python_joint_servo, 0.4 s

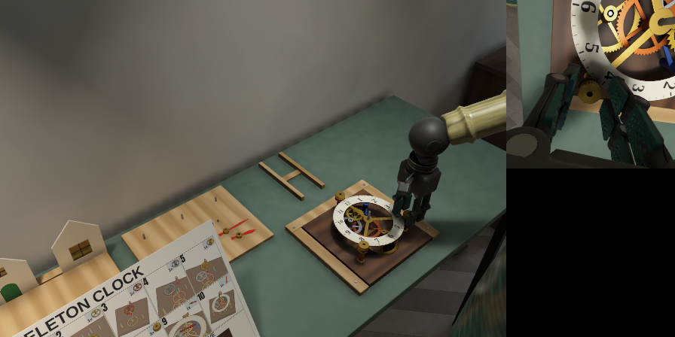R joints 98 71 54 122 -104 -65 147, 551 -381 86, 0 0 -100, 100 -7 0, 36. Torso joints 826. Base. Camera 80 381 918, 65 -41 -64, -56 -83 -3
arm.servo_j([1.712, 1.246, 0.938, 2.138, -1.818, -1.127, 2.574])
arm.gripper.move(0.036)
torso.move(0.826)
base.move(0.000, 0.000, 0.000)

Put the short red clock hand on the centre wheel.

arm.servo_j([1.715, 1.247, 0.939, 2.138, -1.808, -1.129, 2.592])
